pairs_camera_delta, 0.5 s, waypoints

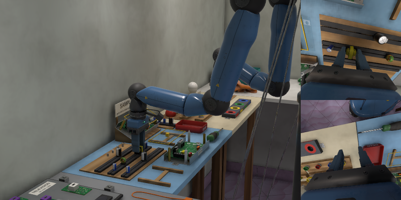R 326 11 2128, 1 97 24, -42 22 -88, 45. L -47 187 1773, 1 97 24, -43 22 -87, 34. Base. Camera 650, -1 -97 -24

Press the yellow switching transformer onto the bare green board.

R: position x=+0 y=+0 z=+0 | L: position x=+0 y=-9 z=-2 grip=-34 | base forward=+0 left=+0 turn_left=+0.0
